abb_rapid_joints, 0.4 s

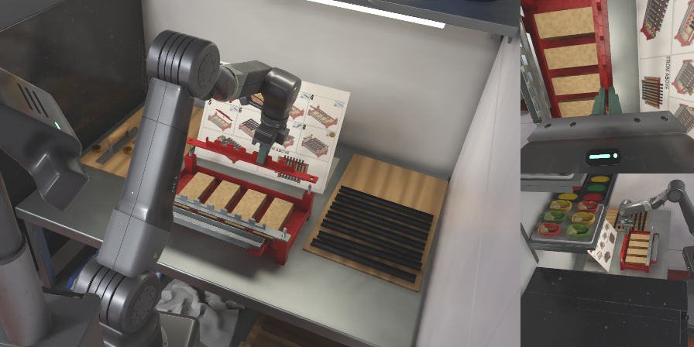R joints 17 41 69 10 71 -95, 589 -195 155, 4 16 -99, 96 -27 0, 5. Torso joints 470. Base. Camera -506 -308 982, 78 8 -62, 15 -99 6
MoveAbsJ [17.5,41.1,68.9,10.2,70.7,-95.2], vmax, fine, tool0;
g_MoveTo 4.9;
Set_torso [470.2];
Set_base [0.0,0.0,0.0];

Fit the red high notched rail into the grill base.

MoveAbsJ [17.7,41.7,69.3,10.5,69.7,-96.2], vmax, fine, tool0;
g_MoveTo 0.0;
Set_base [0.0,-0.2,0.0];
